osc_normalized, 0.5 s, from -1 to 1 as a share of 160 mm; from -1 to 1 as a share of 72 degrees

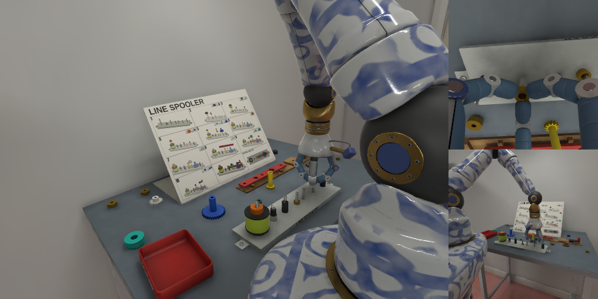R 198 -361 841, 1 0 -100, 85 53 1, 12, tips 0 -15 132, 11 6 132, -12 7 132. Base. Camera 131 288 1185, 43 -83 -35, -90 -43 -8

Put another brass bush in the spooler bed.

[0.005, -0.001, -0.080, 0.000, 0.000, 0.000, 1.00, 0.000, 0.000, 0.000, 0.000, 0.000, 0.000, 0.000, 0.000, 0.000, 0.000, 0.000, 0.000]
